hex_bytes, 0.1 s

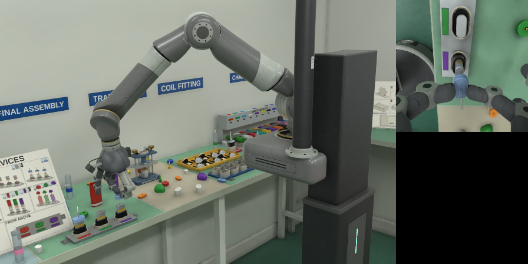R -278 541 1321, 6 99 13, -69 -6 72, 13, tips 0 -21 158, 30 95 176, 0 16 160, -30 95 176. Base. Camera 1434, -1 24 97, 100 3 0

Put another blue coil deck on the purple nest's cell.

8017FF814800800800FFF800800800800800800800800800800800800800800800
